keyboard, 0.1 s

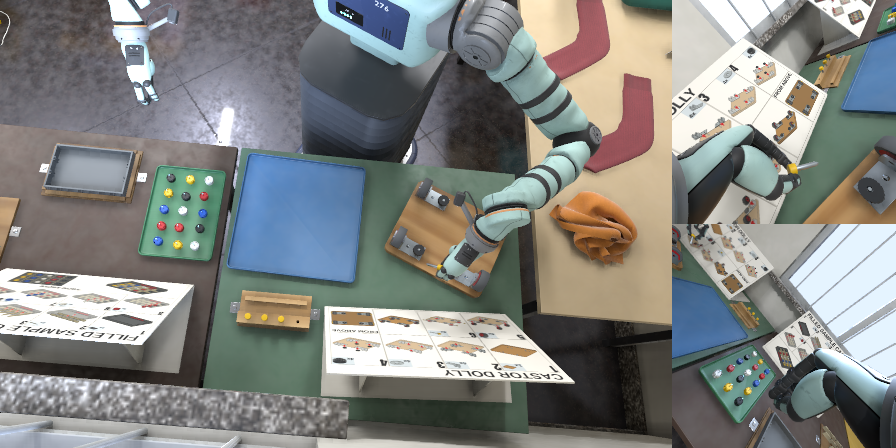R -333 853 565, 0 99 -17, 6 -17 -98, 0, tips 9 36 102, 19 38 104, 2 42 106. L 285 951 230, -8 100 4, 52 0 85, 2, tips 13 -29 104, 13 -49 105, 6 -38 53. Base. Camera 1065, 6 94 32, 100 -6 0

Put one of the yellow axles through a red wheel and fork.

L> d23 w8 i2 j3 x2
